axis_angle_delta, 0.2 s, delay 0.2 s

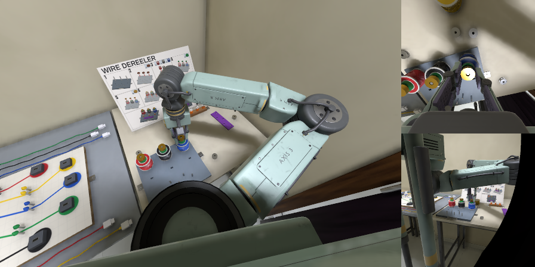R 560 13 877, 0 0 -100, 8 -100 0, 28. Base. Head -10 54. Camera 228 -12 1338, 58 -10 -81, -17 -99 0

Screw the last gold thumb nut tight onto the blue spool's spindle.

position: -0.1 0.1 0.0; rotation: 0.00 0.00 -1.00 55.4; gripper: 2.5
base: 0.0 0.0 0.0
